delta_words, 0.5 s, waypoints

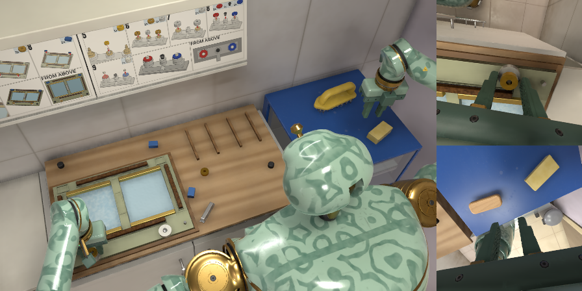R 452 878 764, 0 100 0, 99 0 11, 28. L -326 1035 407, 0 100 0, -97 0 -26, 35. Base. Camera 1938, 1 81 59, 100 -1 0

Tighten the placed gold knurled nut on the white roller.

R down 1 L away 1 cw 51 close 35 B500500500
